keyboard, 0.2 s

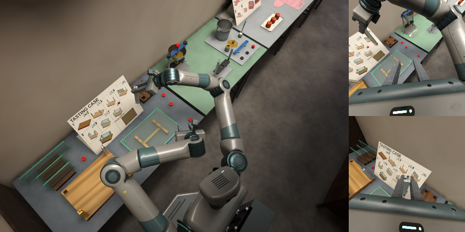R -153 1099 770, -76 64 13, 16 0 99, 20. L 118 1083 539, -9 71 70, 99 0 13, 45. Base. Camera 1437, 5 87 48, 100 -6 0

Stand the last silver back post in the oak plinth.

R> a1 f1 x20 L> w1 B 7 -2 4.6
